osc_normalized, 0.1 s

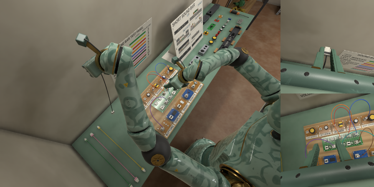R 567 52 289, 49 9 -87, 18 -98 0, 44. L 753 323 515, 83 15 -53, 18 -98 0, 17. Base. Camera 357 392 869, 40 -28 -87, -66 -75 -6

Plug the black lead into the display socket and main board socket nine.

[0.000, 0.000, 0.000, 0.000, 0.000, 0.000, 0.20, -0.041, -0.100, 0.076, 0.000, 0.000, 0.000, 1.00, 0.000, 0.000, 0.000]
